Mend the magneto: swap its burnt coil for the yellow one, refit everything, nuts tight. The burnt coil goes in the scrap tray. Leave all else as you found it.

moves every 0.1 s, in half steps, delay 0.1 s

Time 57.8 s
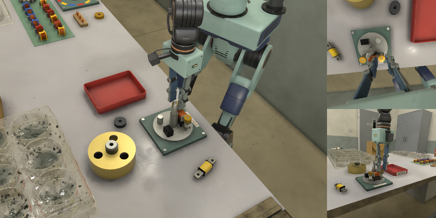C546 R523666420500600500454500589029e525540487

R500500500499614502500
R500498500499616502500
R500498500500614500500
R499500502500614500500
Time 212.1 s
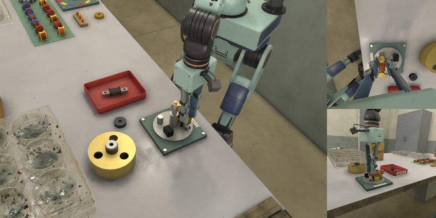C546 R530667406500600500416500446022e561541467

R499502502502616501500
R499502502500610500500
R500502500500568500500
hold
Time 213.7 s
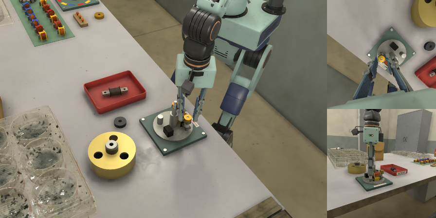C546 R530667407500600500402500481029e563541466

R499498498500386500500e459492514
R498498499500382500500
R500500500500384500500
R502502501501384498500
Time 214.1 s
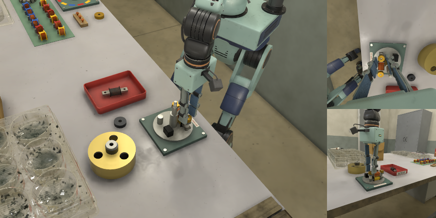C546 R530667406500600500452500412029e555540468

R500500500501386498500
R498500499500386500500
R500500500500386500500
R500500500501386498500
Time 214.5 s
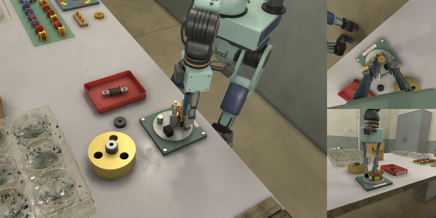C546 R531667406500600500537500407029e549540471

R500500500501386498500
R500500500500384500500
R500500500500384500500
R500500500500384500500
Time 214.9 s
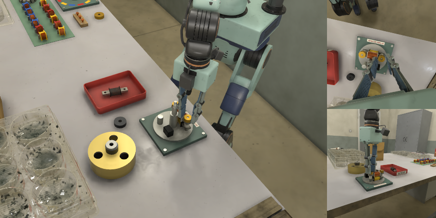C546 R531667406500600500594500467029e542540473

R500500500500384500500
R500500500500384500500
R500500500501384498500
R500500500501384498500e458514511
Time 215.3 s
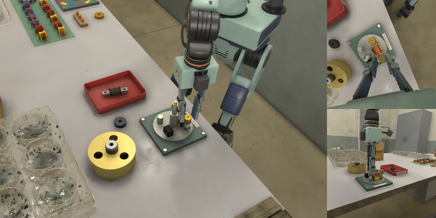C546 R531667406500600500585500552029e534542475

R500500500500384500500
R500500500500386500500
R500500500500386500500
R500500500500386500500
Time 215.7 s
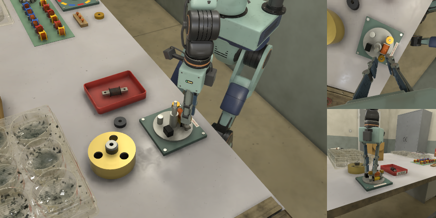C546 R531667406500600500514500599029e526545477

R500502500500386500500
R500502500500384500500e456524509
R500502500500386500500
R499500502502386501500
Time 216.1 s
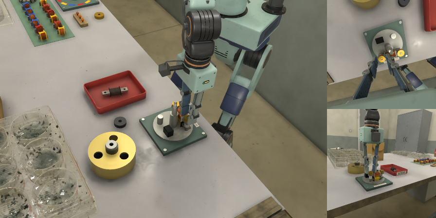C546 R531667406500600500433500575029e517549480

R500500500502384501500
R501502498501386498500
R500502500501410498484
R500500500500456500500
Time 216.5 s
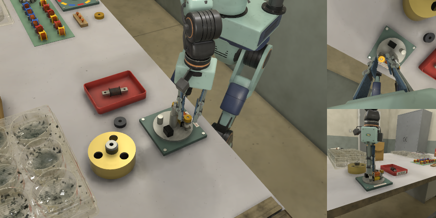C546 R531667406500600500401500511029e512554481

hold
hold
hold
R500500500500500500500
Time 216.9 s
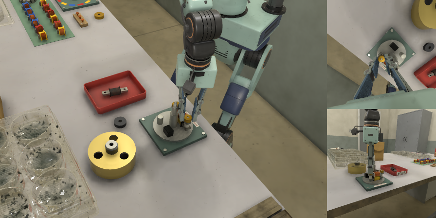C546 R531667406500600500400500500021e510555481

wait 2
R500500500500548500500
R500500500500598500500
R500500500500616500500
R500500500500616500500e533476494
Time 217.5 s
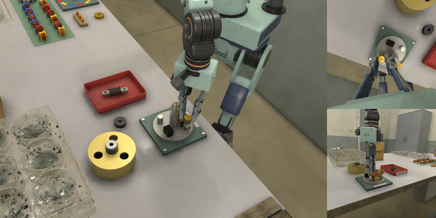C546 R531667406500600500416500555021e515551480

R500500500499614502500
R500500500499616502500
R500500500499614502500
R500500500499614502500
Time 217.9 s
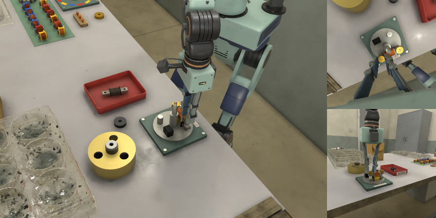C546 R531667406500600500487500599021e523546478

R500500500499616502500
R500500500500616500500
R500500500500614500500
R500500500499614502500
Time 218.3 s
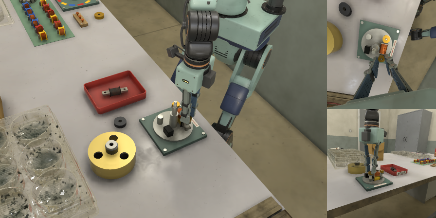C546 R531667406501600500560500580021e530543476

R500500500499616502500
R500500500500618500500
R500500500500618500500
R500500500500616500500
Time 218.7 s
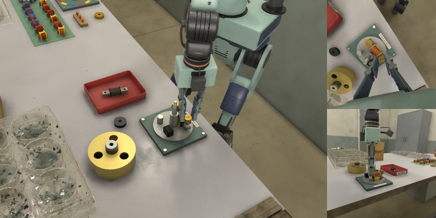C546 R531667406501600500600499505021e538541474

R500500500500616500500
R500500500500616500500
R500500500500614500500e527498491
R499500502502614501500
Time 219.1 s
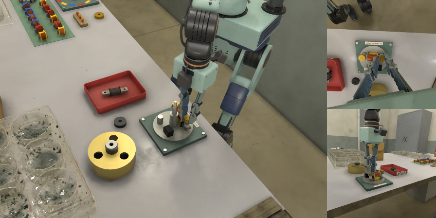C546 R531667406501600500568499427021e545540472

R499500502502616501500
R499500502502614501500
R499500502501614502500
R499500502502618501500
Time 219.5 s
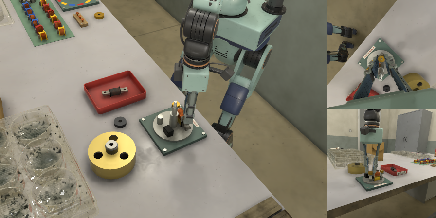C546 R531667406500600500477500403021e553540469

R499500502502616501500
R499500502502616501500
R501500502502616501500
R501500502502616501500
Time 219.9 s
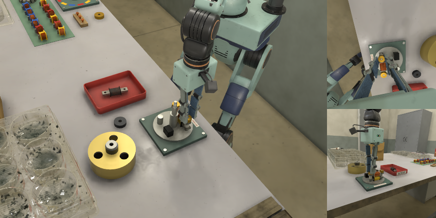C546 R530667406501600499416500446021e559540467

R501500502502614501500
R501500502502606501500
R501500502502568501500
R501500502502524501500
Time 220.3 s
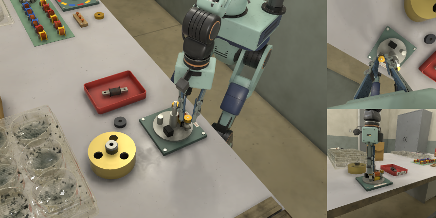C546 R530667406500600499403500523021e566542465

hold
hold
R501500502500498500510
R501500502500498500507
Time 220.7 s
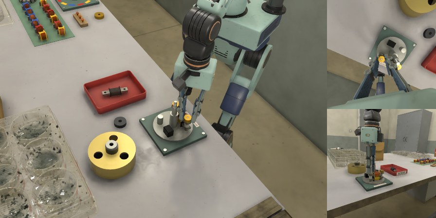C546 R530667406500600499404500528021e567542464

hold
hold
R501500498502490501500
R500500500500450500500
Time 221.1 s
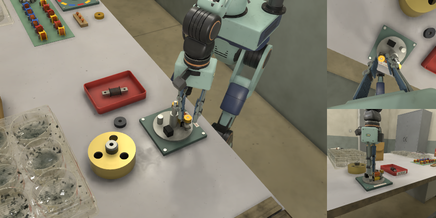C546 R530667407500600500403500525029e567542464

R500500500500408500500
R498498501500390500500e459490514
R500498500500386500500
R500498500500384500500
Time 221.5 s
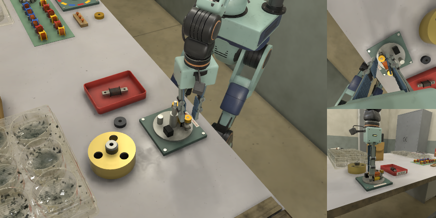C546 R530667407500600500408500460029e562541466

R500500500500384500500
R500500500501384498500
R500500500501384498500
R500500500500384500500
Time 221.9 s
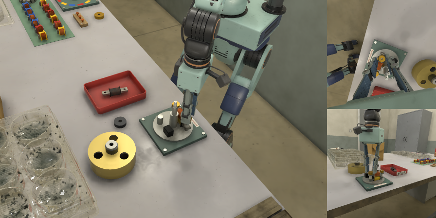C546 R531667407500600500483500401029e553539469

R500500500500386500500
R500500500500384500500
R498500499500384500500
R500500500501384498500
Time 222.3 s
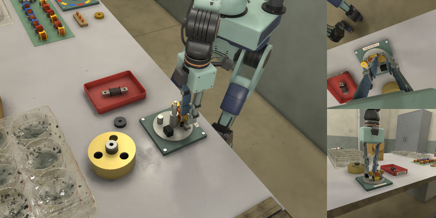C546 R531667406500600500564500423029e546539471

R500500500501384498500
R500500500500386500500
R500500500500384500500
R500500500500386500500e460510512
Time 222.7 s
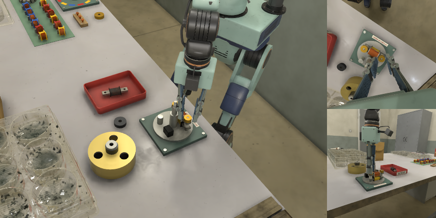C546 R531667406500600500600500501029e539540474

R500500500500386500500
R500500500500384500500
R500500500500386500500
R500500500502386501500
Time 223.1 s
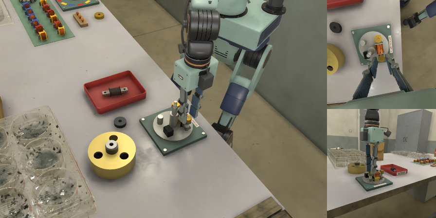C546 R531667406500600500564500577029e531543476

R500500500502386501500
R500500500501386498500
R500500500501382498500
R500502500500382500500
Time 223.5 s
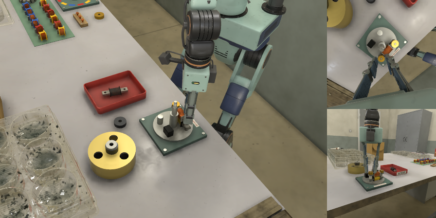C546 R531667406500600500482500598029e523546478

R501502498500386500500
R500502500500384500500
R500502500501384498500e456530511
R502502501502382499500
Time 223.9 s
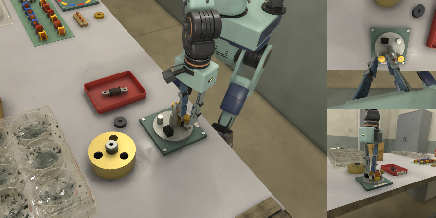C546 R531667406500600500419500559029e517550480

R500500500500392500484
R500500500500434500500
R500500500500476500500
hold
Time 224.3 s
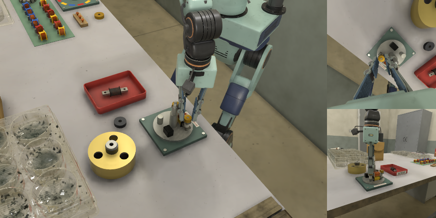C546 R531667406500600500400500500023e510555481

hold
hold
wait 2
R500500500500548500500
R500500500500598500500
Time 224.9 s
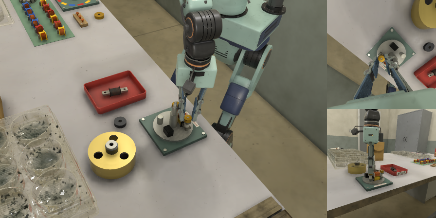C546 R531667406500600500400500504022e511554481

R500500500498616499500
R500500500499616502500
R500500500499616502500
R500500500500614500500e531480492
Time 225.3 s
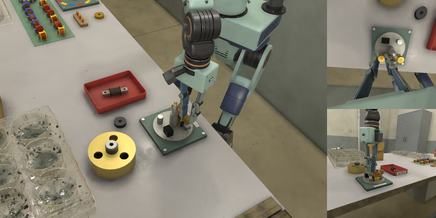C546 R531667406500600500430500571022e518550479

R498500499500618500500
R498500499500616500500
R500500500499616502500
R500500500499614502500
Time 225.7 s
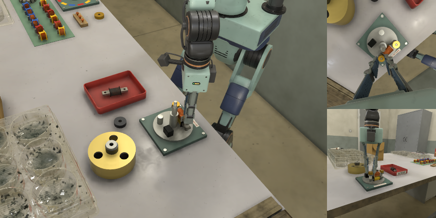C546 R531667406501600500510500600022e525545477

R499500502499616502500
R499500502500618500500
R499500502500618500500
R499500502502616501500
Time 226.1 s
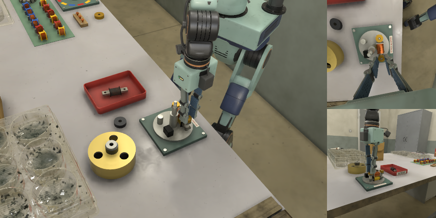C546 R531667406501600499582500557022e533542475

R499500502502614501500
R499500502502614501500
R499500502500616500500
R499500502500618500500
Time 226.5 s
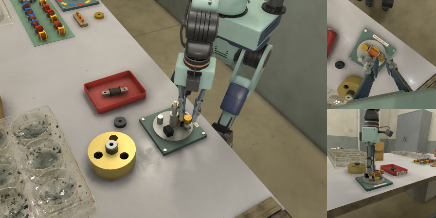C546 R531667406500600500596499474022e541540473

R501500502502616501500
R501500502502614501500
R501500502500614500500
R501500502500614500500
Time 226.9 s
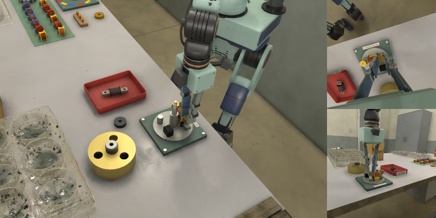C546 R530667406500600500540499409022e549540470

R501500502502616501500e527502491
R502500501502616501500
R502500501502614501500
R502500501500616500500
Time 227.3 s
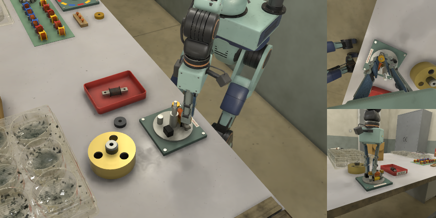C546 R530667406500600500447500415022e557540468

R500500500500616500500
R500500500500616500500
R500500500502616501500
R500500500502610501500
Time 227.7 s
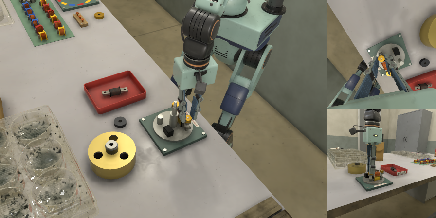C546 R530667406500600500401500486022e564541465

R500500500500570500500
hold
R500500500500504500500
hold
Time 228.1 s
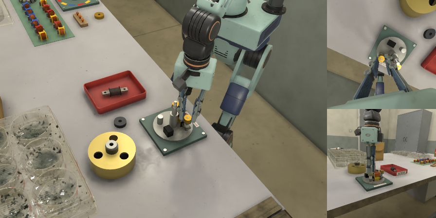C546 R530667406500600500404500527022e567542464

R500500500500500500510
R500500500500500500507
hold
hold
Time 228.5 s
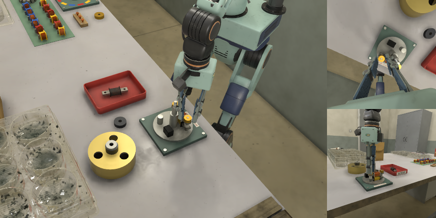C546 R530667406500600500404500527032e567542464

hold
hold
hold
hold
